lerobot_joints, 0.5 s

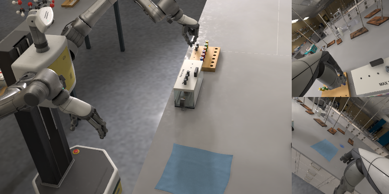R joints 99 107 -72 90 -76 79 -172, 520 -499 303, 0 0 -100, 100 0 0, 104, tips 9 -10 133, 25 112 135, 7 113 135, -11 113 131. L joints 123 66 -114 98 87 -61 72, 737 289 227, 0 0 -100, -97 -26 -1, 0, tips 17 -39 134, 17 -61 136, 7 -48 68, -11 -46 60. Torso joints 642. Base. Camera 1076 -1348 1184, -28 74 -61, 95 28 -9
{"right_j1.pos": 99.5, "right_j2.pos": 106.9, "right_j3.pos": -72.2, "right_j4.pos": 89.8, "right_j5.pos": -76.3, "right_j6.pos": 79.2, "right_j7.pos": -172.0, "right_grip.pos": 100, "right_thumb_x.pos": 8.8, "right_thumb_y.pos": -10.0, "right_thumb_z.pos": 133.1, "right_index_x.pos": 24.9, "right_index_y.pos": 112.3, "right_index_z.pos": 134.9, "right_middle_x.pos": 6.5, "right_middle_y.pos": 112.7, "right_middle_z.pos": 135.3, "right_ring_x.pos": -11.4, "right_ring_y.pos": 113.1, "right_ring_z.pos": 131.3, "left_j1.pos": 122.5, "left_j2.pos": 66.4, "left_j3.pos": -113.6, "left_j4.pos": 98.3, "left_j5.pos": 86.8, "left_j6.pos": -60.7, "left_j7.pos": 71.7, "left_grip.pos": 0, "left_thumb_x.pos": 16.6, "left_thumb_y.pos": -38.8, "left_thumb_z.pos": 133.7, "left_index_x.pos": 17.2, "left_index_y.pos": -61.2, "left_index_z.pos": 135.8, "left_middle_x.pos": 7.3, "left_middle_y.pos": -48.3, "left_middle_z.pos": 68.1, "left_ring_x.pos": -11.1, "left_ring_y.pos": -46.3, "left_ring_z.pos": 60.1, "t1.pos": 641.9, "forward.pos": 0.0, "left.pos": 0.0, "turn_left.pos": 0.0}

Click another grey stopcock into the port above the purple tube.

{"right_j1.pos": 99.6, "right_j2.pos": 106.8, "right_j3.pos": -72.1, "right_j4.pos": 89.8, "right_j5.pos": -76.3, "right_j6.pos": 79.4, "right_j7.pos": -171.9, "right_grip.pos": 100, "right_thumb_x.pos": 8.8, "right_thumb_y.pos": -9.9, "right_thumb_z.pos": 133.1, "right_index_x.pos": 24.9, "right_index_y.pos": 112.2, "right_index_z.pos": 134.9, "right_middle_x.pos": 6.5, "right_middle_y.pos": 112.7, "right_middle_z.pos": 135.4, "right_ring_x.pos": -11.4, "right_ring_y.pos": 113.0, "right_ring_z.pos": 131.4, "left_j1.pos": 121.7, "left_j2.pos": 55.1, "left_j3.pos": -113.5, "left_j4.pos": 98.1, "left_j5.pos": 84.8, "left_j6.pos": -60.7, "left_j7.pos": 84.7, "left_grip.pos": 0, "left_thumb_x.pos": 20.7, "left_thumb_y.pos": -74.9, "left_thumb_z.pos": 115.6, "left_index_x.pos": 25.3, "left_index_y.pos": -22.9, "left_index_z.pos": 114.4, "left_middle_x.pos": 7.2, "left_middle_y.pos": -47.5, "left_middle_z.pos": 68.3, "left_ring_x.pos": -11.1, "left_ring_y.pos": -46.1, "left_ring_z.pos": 60.5, "t1.pos": 641.4, "forward.pos": 0.2, "left.pos": -0.1, "turn_left.pos": 0.0}
